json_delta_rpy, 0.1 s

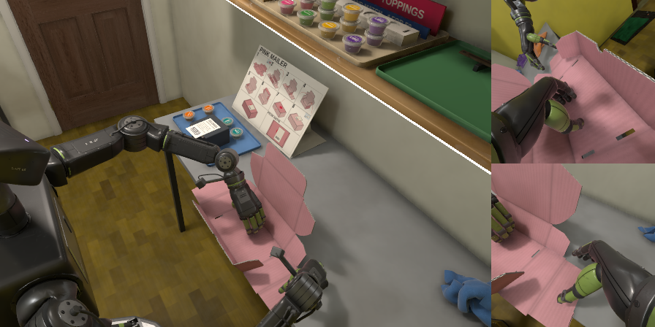R 580 -236 841, -11 39 -91, 98 19 -3, 91, tips 15 -7 124, 21 97 127, 4 101 125, -13 102 121, -28 100 104. L 563 10 818, 13 -2 -99, 6 100 -1, 46, tips 15 -16 125, 21 -77 126, 4 -77 125, -13 -77 122, -28 -79 109. Base. Camera 188 -631 1775, 37 63 -68, 87 -50 0

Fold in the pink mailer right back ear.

{"right": {"position": {"x": 9.1, "y": 2.7, "z": -1.2}, "rotation": {"roll": 0.6, "pitch": 0.9, "yaw": 4.1}, "grip": 0.96}}
